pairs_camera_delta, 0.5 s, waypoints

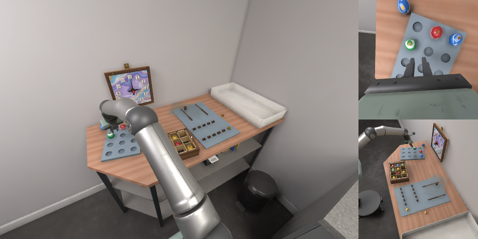R -407 66 879, -22 57 79, 77 -39 50, 19. Camera 703, 0 -78 -62

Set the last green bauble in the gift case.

position x=-56 y=-5 z=+32 rotation rx=+1.0 ry=-3.2 rz=-1.2
